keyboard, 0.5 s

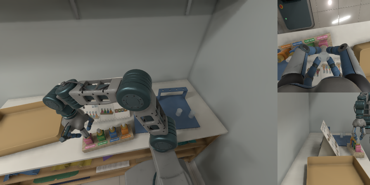R -289 557 279, 0 100 0, -73 -1 68, 30, tips 0 -23 156, 24 0 156, 0 25 157, -25 0 157. Base. Camera 717, 0 70 72, 100 0 0

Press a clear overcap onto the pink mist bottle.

> f20 x15
